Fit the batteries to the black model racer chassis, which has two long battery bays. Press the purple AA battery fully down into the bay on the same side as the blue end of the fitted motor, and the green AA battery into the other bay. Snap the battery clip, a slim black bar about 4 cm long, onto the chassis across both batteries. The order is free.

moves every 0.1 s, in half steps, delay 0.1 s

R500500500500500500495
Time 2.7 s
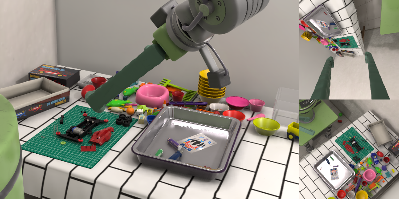C524 R492572436458562566438534429140e489432373

R501506504498492494500
R506514511492482484489
R510522518487472475500
R512524521486468471481
R515528524485466469500
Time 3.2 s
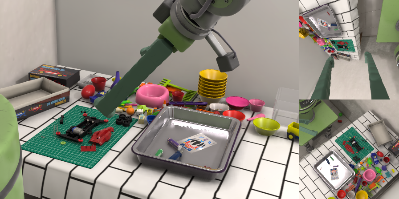C524 R493575439458572555455536418134e486431378

R516532526484464467481
R516532528486462465500
R519532529485462463489
R519534531487462462500
R519536536489462463483
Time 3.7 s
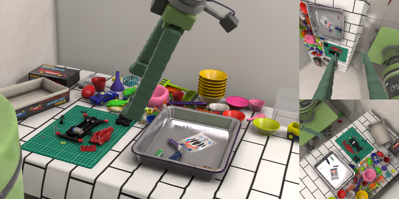C524 R499585447471592527504530405102e477430394

R520540538491462463500
R522542539493460462480
R522544543495458461500
R523544547497458461481
R524548551499458462500
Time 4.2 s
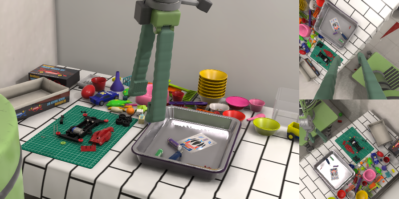C524 R504596458495599515545516412077e472433406

R524550555502456463475
R522554558507456466500
R521554560513458470477
R521556560517460475500
R522558562518460479478
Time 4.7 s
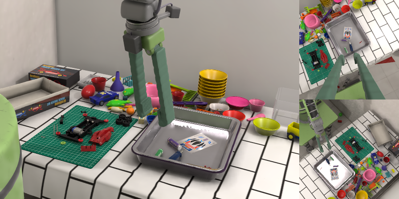C524 R511612476519595526581500442034e472445423

R520560563521464482500
R519566559526468489491
R513568542521478495500
R507564519512490498500
R504552505
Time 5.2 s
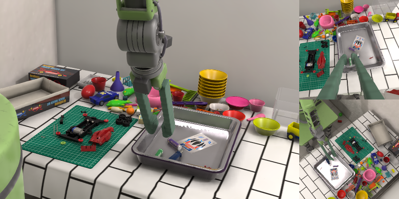C524 R514630490518587546593500464019e483465432

R504542499502500499500
R503528497
hold
hold
hold
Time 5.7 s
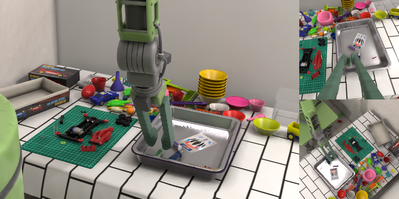C524 R514636490518587547593500464019e485470434

R500504500
R497518499
R497532497500502500500
R499534496
R499526498
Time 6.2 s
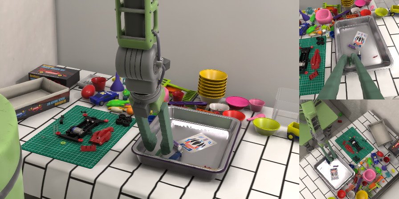C524 R514641489519587546593500463019e486474435

R500514500
R501504502
R500502500
R500502500500500500481
hold
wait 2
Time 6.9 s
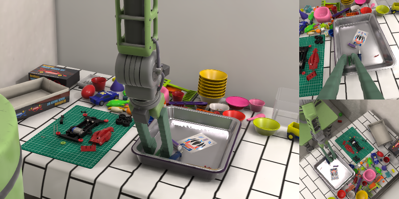C524 R514643489519587547593500463018e487477436

hold
hold
hold
hold
hold
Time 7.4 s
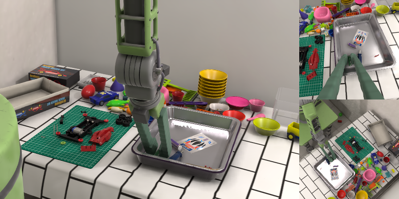C524 R514643489519587547593500463011e487477436

hold
R498476501497494497500
R496450501491486493500
R491442505485470486500
R487450507478456480500
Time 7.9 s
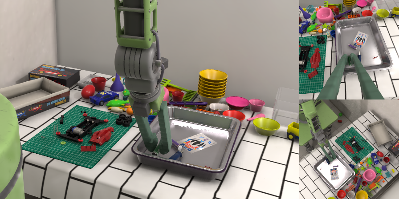C524 R514638489519587545595496468011e484472435

R486454509473448478500
R483454512471444478500
R477462514472444480500
R474472517473444482500
R471480521473442484500
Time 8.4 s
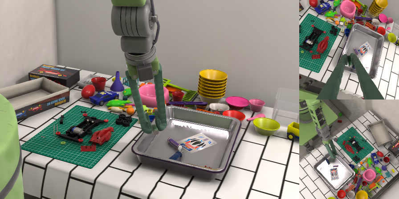C524 R509625492518593532595475520011e474459434

R467486522475442488500
R466492525475442490500
R462498526476442492500
R461502527476444493500
R459502527476444498500
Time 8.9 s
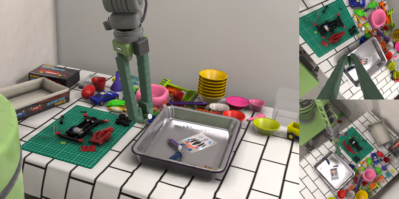C524 R500622498515597517565477572011e465459439

R459504527477442500500
R460504525479444501500
R459502523480444503500
R457502523480444503500
R457504523480446505500
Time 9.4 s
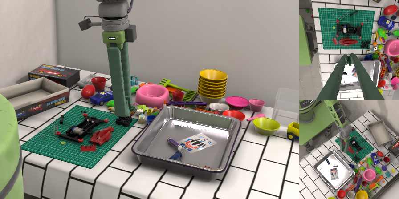C524 R488622505511599502517496598011e458465446

R459504523483446506500
R459502523484446510500
R459502521484448510500
R458504519485448512500
R458506519484448514500
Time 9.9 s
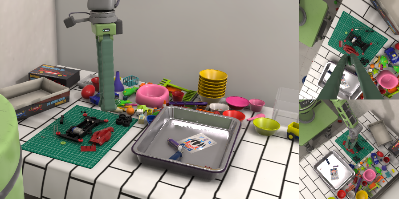C524 R477623512506599489465512593011e452475453

R462506518486450514500
R462510518486452515500
R465514516489454517500
R471518514491458516500
R477520512492466513500
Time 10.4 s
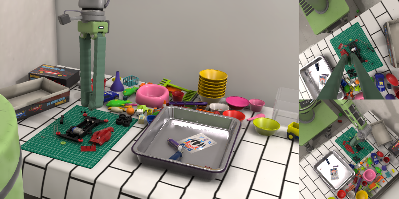C524 R466625516501597477425516564011e448489459

R482522510495474510500
R491524505498484507500
R498524501
R500516500500498500500
hold
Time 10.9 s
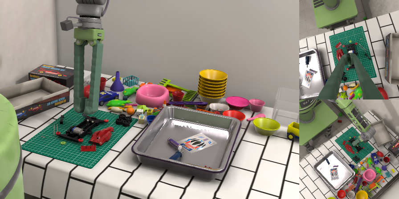C524 R462631518498596472412512546011e447501461

hold
hold
R500520500
R501540502
R501540502
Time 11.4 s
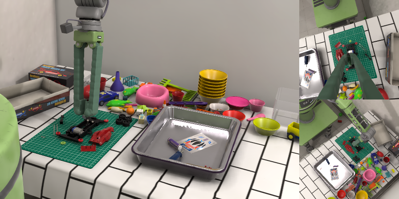C524 R462635518499596472412512546011e446506462

R500528500
R499516496
R497508492500500500510
R498504494500500500508
hold
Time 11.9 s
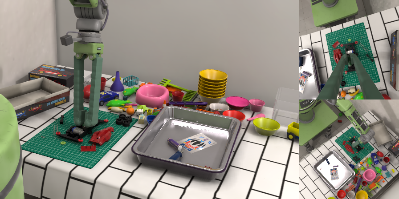C524 R462641518499596472412512546011e446508462

hold
hold
hold
hold
hold
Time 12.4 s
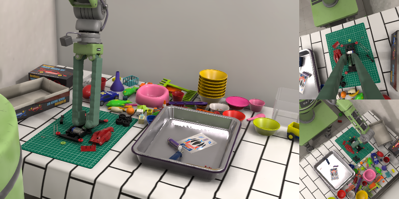C524 R462641517499596472412512546021e446508462

hold
hold
hold
R498488494
R494478489500500500481
R495482493
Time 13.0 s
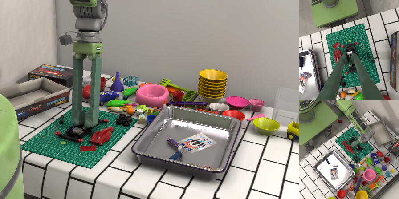C524 R461638516499596472412512546015e446504462

hold
hold
R499504498
R499510498
R501516502
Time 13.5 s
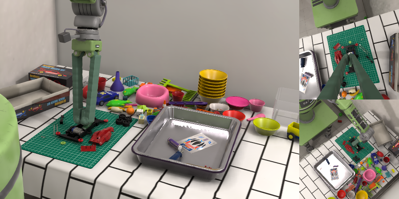C524 R461639516499596472412512546000e446504462

R507502508
R514484516
R517486519
R515496520
R510508511
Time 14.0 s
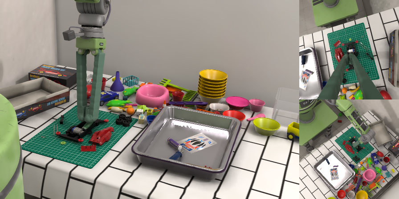C524 R463637519499596472412512545000e447508462

R504516505
R502522499
R501526497
R503532497
R505536496
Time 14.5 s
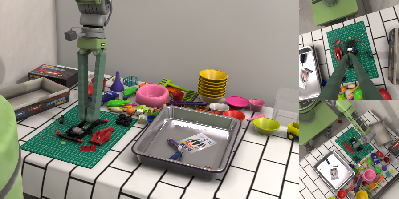C524 R464638521499596473412512545000e448512462

R504538494
hold
hold
hold
R504526494
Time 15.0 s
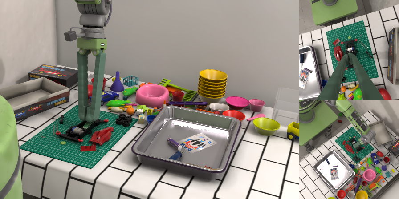C524 R464638521499596473412511545000e447512462

R502516493
R499514492
R499512490
R499514490
R499514490
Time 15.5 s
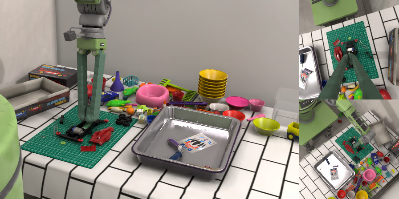C524 R463638521499596473412512546000e447510462

hold
hold
hold
hold
R502518493
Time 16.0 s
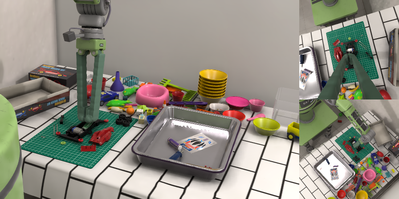C524 R463638520499596473412512546000e447509462

R504524492
R504530492
R502524495
hold
hold
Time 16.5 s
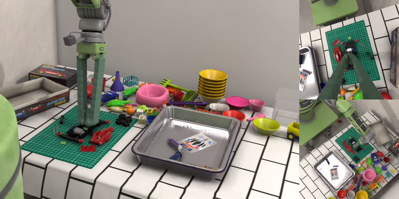C524 R463641520499596473412512546000e447512462

hold
R504488494
R506464494499504496500
R514446497505514479500
R521448495512522462507
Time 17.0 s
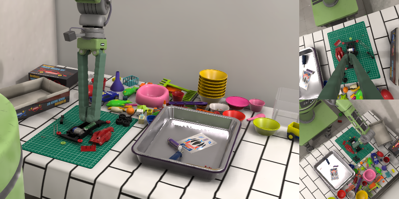C524 R465636519501596473414515548000e447507462

R526454495519526457500
R530458496527528461508
R534462494531530468500
R534470494533530474506
R537480496534528482500
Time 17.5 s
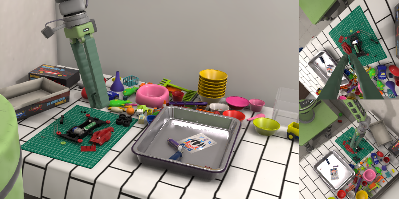C524 R474624518532595494440524576009e439476456

R537486498534528488500
R539490495535528496500
R539494495535528503503
R539496495534530507500
R540500494532532514500
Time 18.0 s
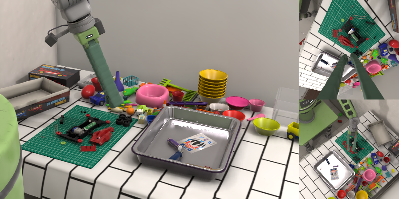C524 R484621517535592515461500592012e443466451

R542502494533534522500
R546502492533538529503
R545502489531540534500
R543502489528540537500
R544502491528540539500
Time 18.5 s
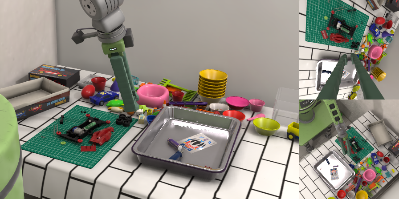C524 R495622514520592533500467594015e458462444

R544502491527540539503
R543502489525538540500
R540502488521536541500
R540502488517534543500
R538500489515530543503
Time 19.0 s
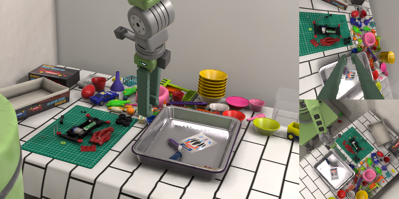C524 R507622512500587550548456576018e478464435

R538502487511528543500
R538502487507526544500
R536504487503524545500
R537508485501522544503
R538516482498518543500
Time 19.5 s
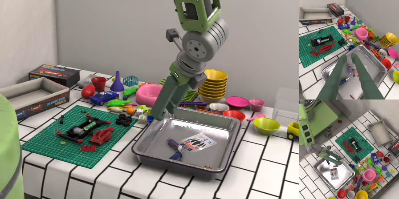C524 R518623507476578558581483556024e499478425

R535524484494514538500
R522538490495510523500
R508544497
R500540500
R500532500
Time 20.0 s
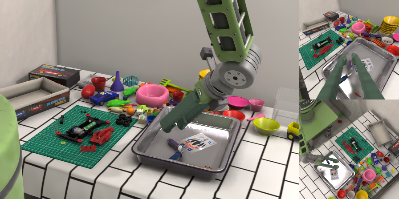C524 R523632505466574558586500550024e506492422

R500518500
R501504502
hold
hold
R500518500500498500500
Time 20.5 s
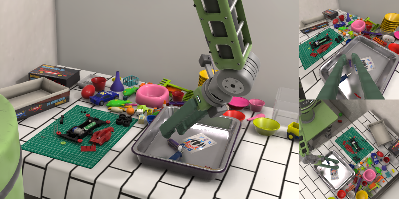C524 R523635505467574558587500550024e507495423

R502534499500496500500
R502538499
R502528499500498500500
R499514498
hold
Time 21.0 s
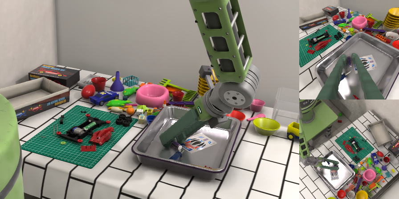C524 R524642505465574557585500553024e508503423

R500502500
R500502500500500500476
hold
hold
hold
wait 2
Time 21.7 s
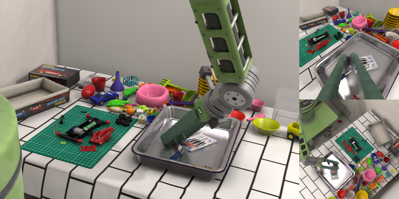C524 R524642505465574557585500552016e508503423

hold
hold
hold
hold
hold
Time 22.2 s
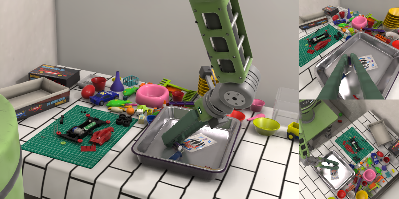C524 R524642505465574557585500552011e508503423

hold
R498478501501504502500
R494456502501508504500
R491446503505516507500
R487450507507524513500
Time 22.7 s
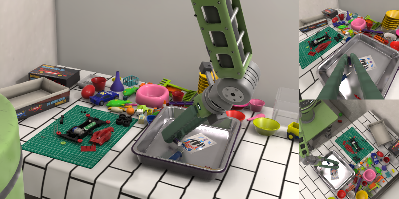C524 R523636505467573560588501548010e507495422

R486452507507528514500
R480452509507530514500
R473458514507534513500
R466466518506534511500
R455474522503534509500
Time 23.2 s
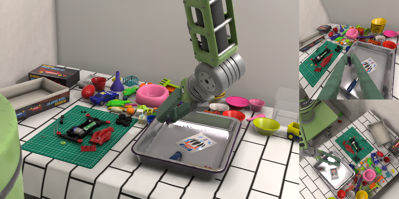C524 R517624508479566573598509520010e502481423

R443482526499534509500
R436494529496532506500
R430502531494528502500
R428504530494526500500
R426504526492526496500
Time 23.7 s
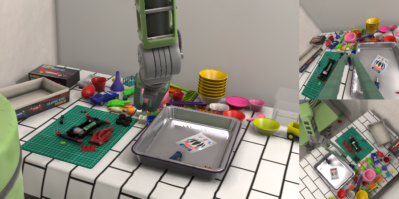C524 R502621515496566575599514493010e488473433

R426504524492524494500
R425504522491522493500
R426504519491522493500
R426506518491522493500
R428510517491522493500
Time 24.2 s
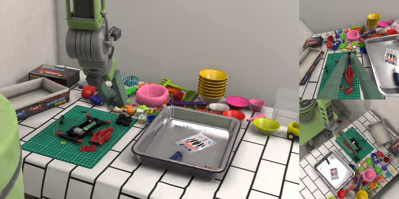C524 R481622521515571568595508470010e461468447

R433512515493520492500
R445518511494518496500
R459526510497516497500
R477530508497510499500
R490530501498506501500
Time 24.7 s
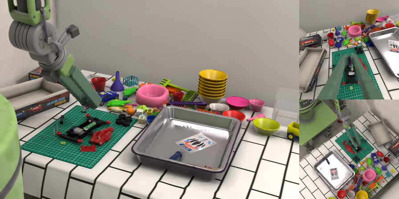C524 R463628525532574559588500453010e434473455

R498518501
hold
hold
hold
hold
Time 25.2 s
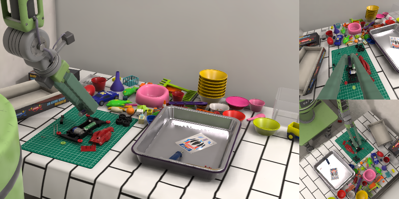C524 R462631525532575558587500451010e434475456

R499506498507500495500
R499510498515500488500
R498512501521500486500
R497514499523500488500
R499514498521500488500
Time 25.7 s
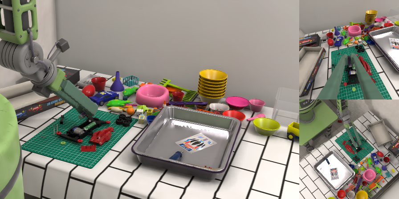C524 R462633525537567565587499451010e431482459

R499514498518500490500
R497516499511500494500
R497520497506500498500
R498516494
R496508495502498499510
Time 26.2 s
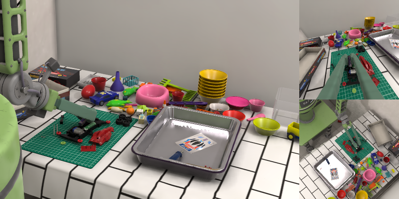C524 R462638524541555573587500451010e428496463

R496502495500500500509
R499500498
hold
hold
hold
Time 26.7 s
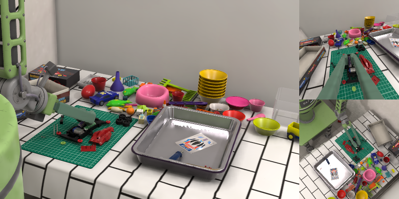C524 R461638523541554573587500451012e427497463

hold
hold
R499500498493500505500
R499498496487500507500
R498494494484500508500
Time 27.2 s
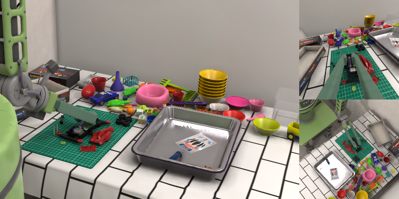C524 R461638523540559571587500451019e428493462

R496494495481500511500
R496496495482500510500
R498496494486500509500
R499498498491500505500
hold
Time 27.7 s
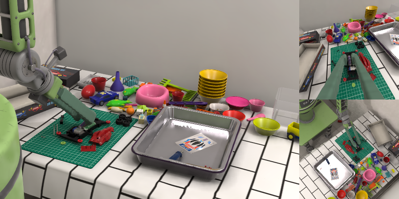C524 R461637522535570562587500451019e431483460

hold
R500500500500500500481
hold
hold
hold
hold
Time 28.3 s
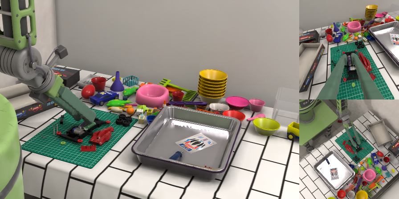C524 R461637522535571562587500451014e431482459

hold
R498502501
R498510501
R499516498
R500504500
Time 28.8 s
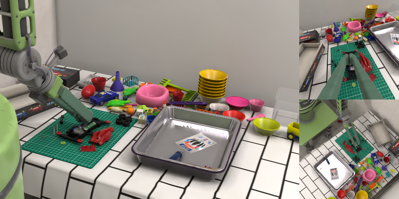C524 R460638522535571562587500451000e431483460

R499486504
R505482521
R512488534
R511504526
R504516511
